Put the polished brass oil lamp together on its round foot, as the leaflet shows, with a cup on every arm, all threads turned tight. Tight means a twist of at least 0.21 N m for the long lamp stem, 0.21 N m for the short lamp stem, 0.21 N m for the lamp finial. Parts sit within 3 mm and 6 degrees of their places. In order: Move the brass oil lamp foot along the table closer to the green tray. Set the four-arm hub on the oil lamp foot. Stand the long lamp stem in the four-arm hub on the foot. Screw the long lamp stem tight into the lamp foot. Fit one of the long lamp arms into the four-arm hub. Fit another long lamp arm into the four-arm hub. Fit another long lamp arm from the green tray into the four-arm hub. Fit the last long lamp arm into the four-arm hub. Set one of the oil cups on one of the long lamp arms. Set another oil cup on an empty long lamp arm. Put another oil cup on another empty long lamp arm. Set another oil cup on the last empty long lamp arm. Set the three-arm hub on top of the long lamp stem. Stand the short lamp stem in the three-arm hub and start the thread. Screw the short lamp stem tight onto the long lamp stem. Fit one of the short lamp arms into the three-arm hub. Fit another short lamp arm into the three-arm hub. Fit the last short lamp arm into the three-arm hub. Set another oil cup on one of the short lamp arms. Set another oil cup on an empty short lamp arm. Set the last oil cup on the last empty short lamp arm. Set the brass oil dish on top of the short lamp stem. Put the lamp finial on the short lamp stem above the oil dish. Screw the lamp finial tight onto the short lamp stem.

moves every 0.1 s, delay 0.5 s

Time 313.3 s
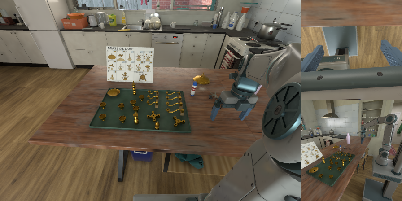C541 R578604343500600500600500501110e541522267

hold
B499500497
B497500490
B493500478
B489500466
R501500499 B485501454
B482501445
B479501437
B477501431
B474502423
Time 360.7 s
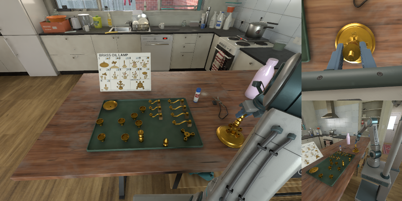C541 R612623364496594535600501509030e558527288

hold
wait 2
R499500500
R499502500
R499503500
R500504500
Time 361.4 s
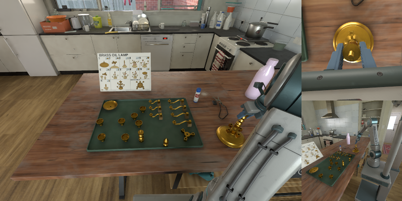C541 R613623364496594535600500509030e559528289

R500504500
R500504500
R500504500
R500504500
R499504500500501501500
R500504500
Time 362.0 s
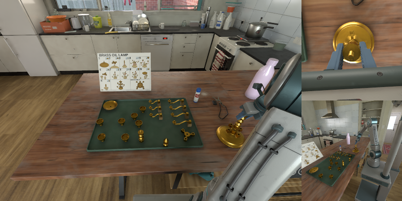C541 R613625364497594535600500509030e559528289

R499503499500500500500
hold
R500499500
R500499500500500500500
hold
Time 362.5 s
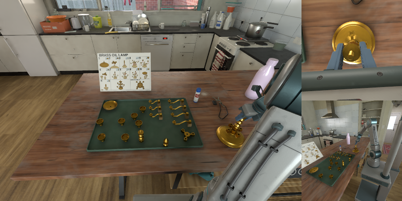C541 R613628364496594534600501508030e560529290

hold
hold
hold
R499500501500500500518
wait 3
R500493499
R500480499
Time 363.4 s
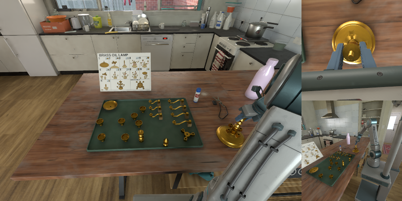C541 R613628364496594535600501509030e560529290

R500469500499496500500
R499466500498489500500
R499471500496480499500
R498476499495473498500
R498481498494469498500
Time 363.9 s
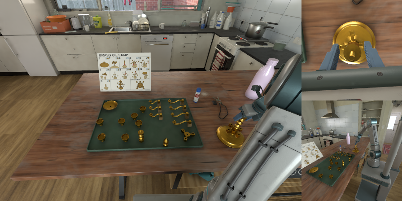C541 R613625364496594535600501509048e559528289

R498485498494468497500
R499489499494468497500
R499491499495468496500
R500493499496468496500
R500493498496468495500
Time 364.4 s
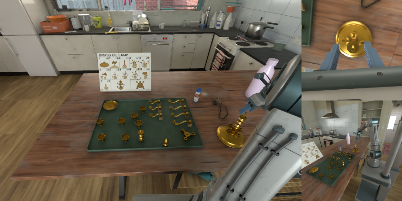C541 R612612363489596527593500537048e559528289

R500494498497468494500
R501496499497468494500
R501498499498468494500
R502499500499468494500
R501500500500468494500
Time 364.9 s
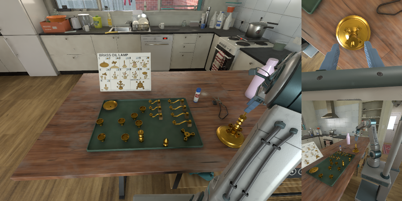C541 R612606363485598509554501584048e563530293

R501501500500468494500
R501505500500472494500
R501509501501478495500
R501509501501487497500
R500505500501494499500
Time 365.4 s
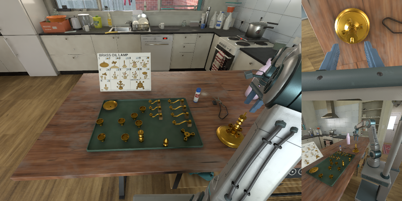C541 R612605362492600500507500600048e563531294

hold
R500500500500500500500
R500500500
R500502500
R500510499
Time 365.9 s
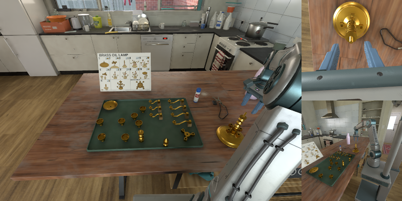C541 R613608362500600500469500595048e562530293

R501519499
R501526500
R501527500
R500526500
R500526500
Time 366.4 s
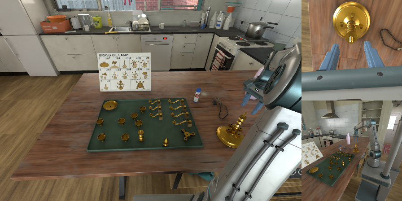C541 R613609362500600500469500595048e563530293

R500525500
R499522500
R500513500
hold
hold
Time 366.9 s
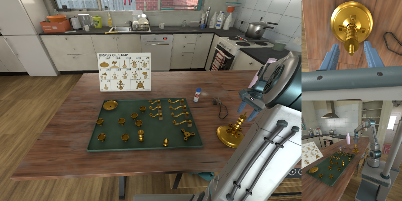C541 R613622362500600500469500595048e565532296

R500500499500500500460
R500500500500500500460
R500500500500500500470
hold
hold
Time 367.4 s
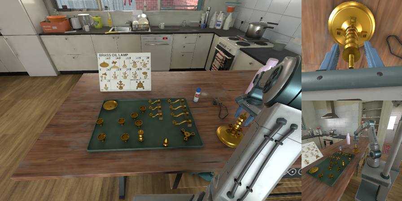C541 R613628362500600500469500595048e566533297

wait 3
R500500500500522500504
R500500500500543500500
R500500500500555500500
R500500500500556500500
R500500500500556500500
R500500500500556500500
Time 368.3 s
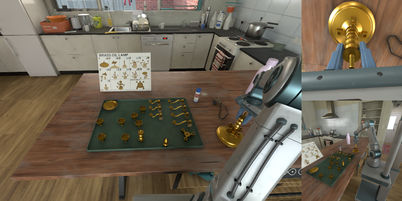C541 R613628362500600500470500595029e566533297

R500500500500556500500
R500499500500557500500
R500499500500557500500
R500499500500556500500
R500499500500556500500
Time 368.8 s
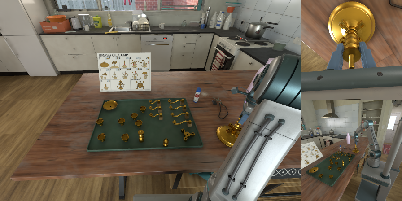C541 R613628362500600500559500581030e563533300

R500499500500556500500
R500499500500556500500
R499499500500556500500
R499499500500556500500
R499499500500556500500
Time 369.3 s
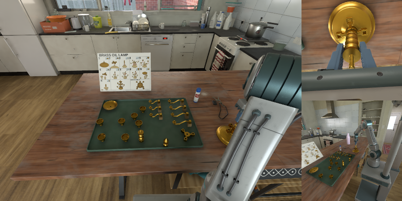C541 R613629362500600500600500496030e559533303

R499499500500556500500
R499499500500556500500
R500499500500556500500
R500499500500556500500
R500499500500556500500e488505512
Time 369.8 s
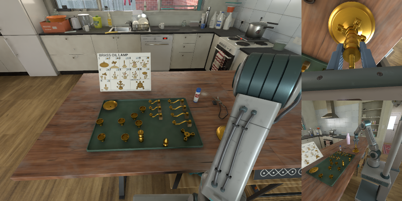C541 R613629362500600500554500416030e555534306

R499499500500556500500
R499499500500556500500
R499499500500556500500
R500499500500556500500
R500499500499556500500
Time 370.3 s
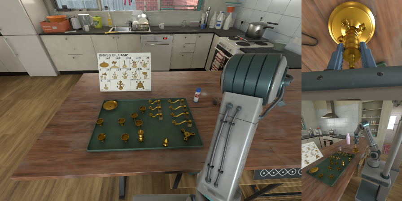C541 R613629362500600500461500408030e551535310

R500499500499556500500
R500498500500553500500
R500498501500535500500
hold
hold
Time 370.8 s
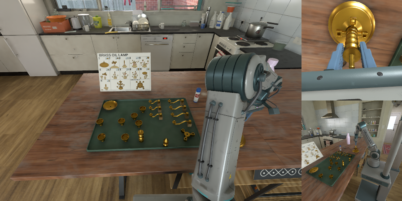C541 R613629362500600500402500481030e545538316

hold
R500500500500500500500
hold
hold
hold
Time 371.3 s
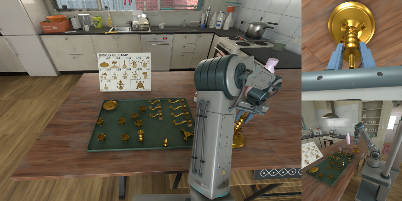C541 R613629362500600500408500540030e541541322

R500500500500499500511
hold
R500500500500500500500
hold
R500500500500491500500
R500499500500470500500
R500498500500451500500
R500498500500442500500
R500499500500441500500
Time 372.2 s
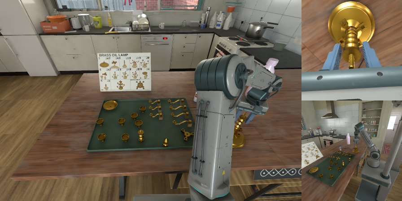C541 R613629362500600500408500539041e541541321

R500500500500441500500
R500500500500440500500
R500500500500440500500
R500500500500441500500
R500500500500441500500
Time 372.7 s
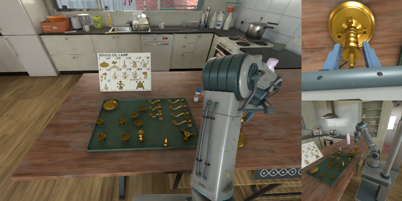C541 R613628362500600499403500475041e546538316

R500500500500441501500
R500500499500440501500
R500500499500440500500
R500500500500440500500
R500500500500441500500
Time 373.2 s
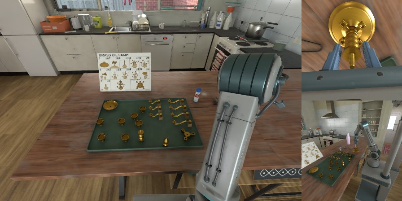C541 R613628362500600500462500407041e551535311

R500500500500441500500
R500500500500441500500
R500499500500440500500
R500500500500440500500
R500500500500441500500
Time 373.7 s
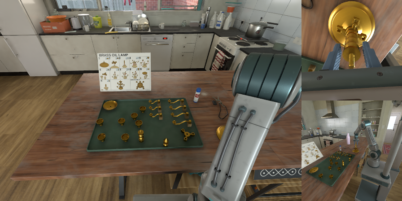C541 R613628362500600500560500420041e556534306

R499500500500441500500
R500500500500440500500
R500500500500440500500
R500500500500441500500
R500500500500441500500
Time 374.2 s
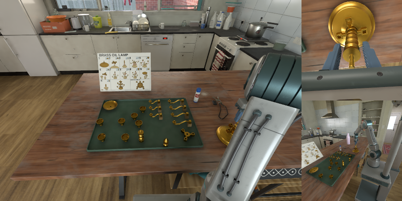C541 R613628362500600500599500511041e560533302

R500500500500441500500
R500500500500440500500
R500500500500440501500
R500500500500449500500
R500500500500470500500
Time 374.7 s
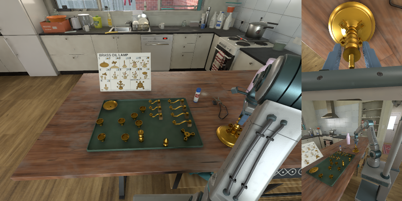C541 R613628362500600500533500594041e565533298

hold
hold
hold
R501500499500501500484
hold
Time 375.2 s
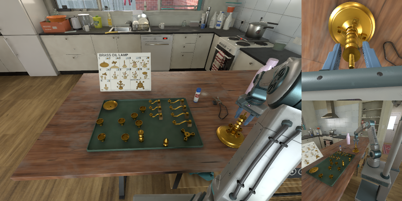C541 R613628362500600500447500585041e568533296

R500500500500500500500
hold
R500500500500508500500
R500500500500530500494
R500500500500549500500
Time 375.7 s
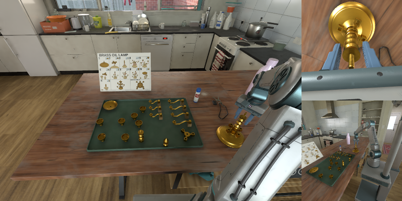C541 R613628362500600499440500580030e569533296

R500500500500558500500
R500500500500559500500
R500500500500559500500
R500500500500560500500
R500499500500560500500
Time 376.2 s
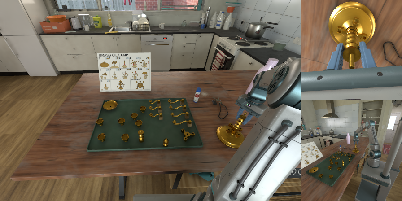C541 R613628362500600499462500592030e568533296

R500499500500560500500
R500499500500559500500
R500499500500559500500
R500499500500559500500e489501509
R500499500500560500500
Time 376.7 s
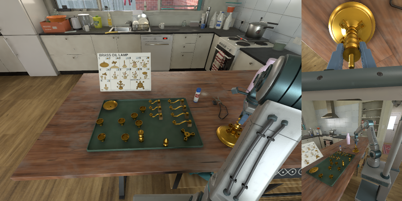C541 R613628362500600500559501581030e564533299

R500499500499560500500
R500499500499560500500
R500499500500559500500
R500499500500559499500
R500499500500559499500
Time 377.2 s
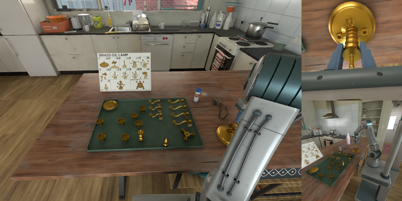C541 R613628362500600500598500481030e559533304

R500499500500560500500
R500499500500560500500
R499499500500560500500
R499499500500559500500
R499499500500559500500
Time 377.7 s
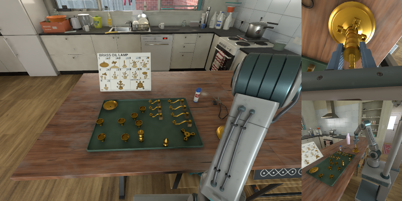C541 R613629362500600500535500406030e554534308

R499499500500559500500
R500499500500560500500
R500499500500560500500
R500498500499559500500
R500498500499559500500
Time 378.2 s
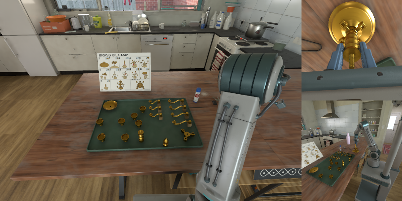C541 R613629362500600500438500422030e549536312

R500498500500551500500e487510515
R500498501500530500500
hold
R500498501500501500500
hold
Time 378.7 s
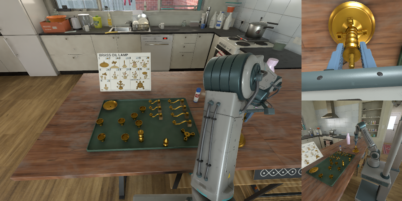C541 R613629362500600499400500503030e545538317

R500500500500500500500
hold
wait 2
R500500500500499500511
hold
R500500500
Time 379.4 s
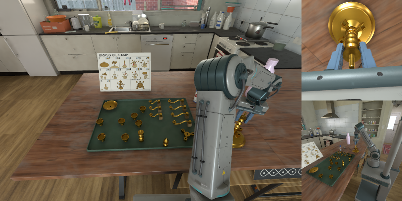C541 R613629362500600499408500539030e541541321

R500499500500486500500
R500499500500464500500
R500499500500447500500
R500499500500441500500
R500499500500440500500
R500499500500441500500
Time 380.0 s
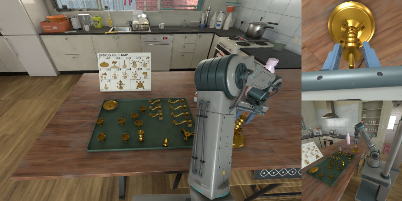C541 R613629362500600499407500538041e541541321

R500500499500441500500
R500500500500441501500
R500500500500440501500
R500500500500440500500
R500500500500441500500
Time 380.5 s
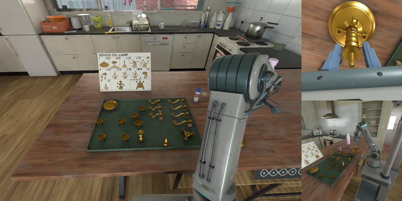C541 R613628362500600499414500449041e546537315

R500500500500441500500
R500500500500441500500
R500500499500440500500
R500500500500440500500
R500500501500441500500
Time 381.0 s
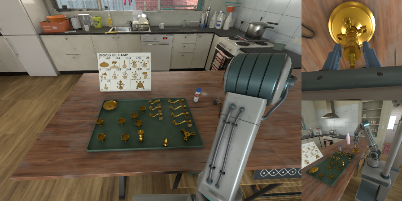C541 R613628362500600499509499400041e553534309

R500500500500441500500
R499499499500441500500
R500499500500441500500
R500500500500440500500
R500500500500440500500
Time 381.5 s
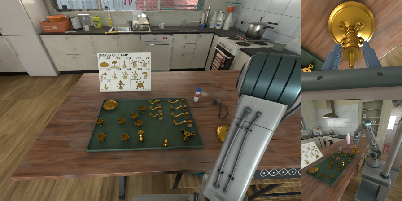C541 R613628362500600500590500456041e558533304

R500500500500441500500
R500500500500441500500
R500501500500441500500
R500500500500440500500
R500500500500440500500
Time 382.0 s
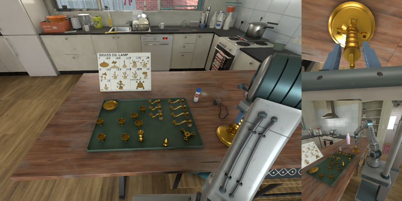C541 R613628362500600500584500555041e562533301

R500500500500441500500
R500500500500441500500
R500500500500455500500
R500500500500477500500
hold
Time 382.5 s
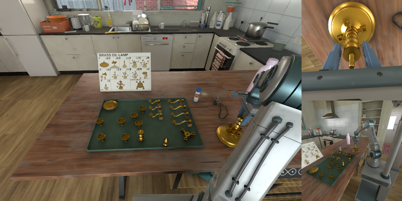C541 R613628362500600500496500600041e566533298

hold
R500500500500500500484
hold
hold
hold
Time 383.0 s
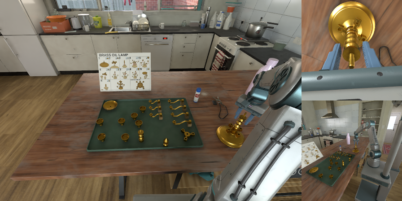C541 R613628362500600500440500580041e568533296

R500500500500501500494
R500500500500515500500
R500500500500536500500
R500500500500553500500
R500500500500559500500
R500499500500560500500
R500499500500559500500
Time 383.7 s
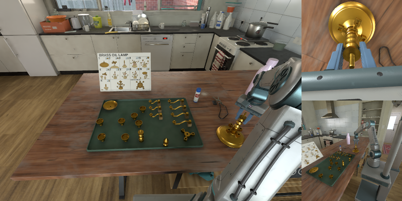C541 R613628362500600500441500580030e568533296

R500499500500559500500
R500499500500559500500
R500499500500560500500
R500499500500560500500
R500499500499560500500
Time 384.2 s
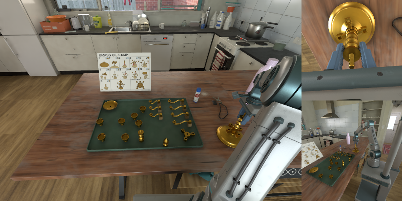C541 R613628362500600500518500598030e565533298

R500499500499559500500
R500499500500559500500e489501510
R500499500500559500500
R500499500500560500500
R500499500500560500500
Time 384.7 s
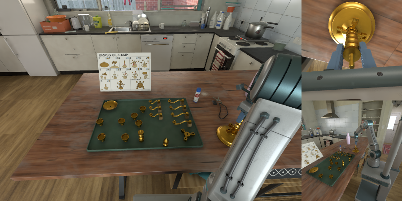C541 R613628362500600500593500536030e561533301

R500499500500560500500
R500499500500559500500
R500499500500559500500
R500499500500559500500
R500499500499560500500
